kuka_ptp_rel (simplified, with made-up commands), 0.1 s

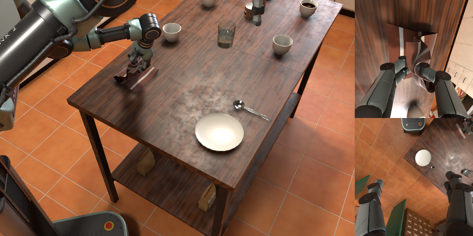R joints 111 -20 5 8 -114 -68, 623 -15 591, 0 0 -100, 0 100 0, 126, tips 0 -75 146, 12 74 147, -12 74 147. L joints 9 22 83 6 -107 -50, 406 441 68, -26 25 -93, -66 66 36, 0, tips 0 9 146, 12 -4 147, -12 -5 147. Torso joints 941. Camera 357 -608 951, 13 64 -76, 98 -21 -1

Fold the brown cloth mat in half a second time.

R: PTP_REL {A1 0.19, A2 -0.06, A3 -0.27, A4 0.06, A5 0.11, A6 0.05}
L: PTP_REL {A1 0.64, A2 -0.86, A3 -1.82, A4 -0.87, A5 1.23, A6 -0.04}
